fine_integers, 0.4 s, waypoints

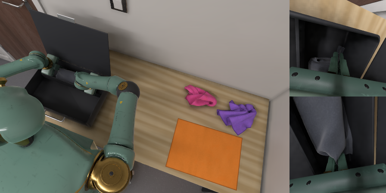R 479 91 829, 38 -1 -93, 93 0 38, 5. L 499 364 831, 39 -1 -92, 92 1 39, 3. Base. Camera 76 -328 1838, 39 13 -91, 36 -93 2
47867,9125,82894,20081,20044,3903,472,49897,36392,83145,19960,20050,3915,283,0,0,0

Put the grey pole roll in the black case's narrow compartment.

47852,9232,82542,20076,20043,3935,0,49860,36321,82638,19966,20060,3912,0,-1,10,0
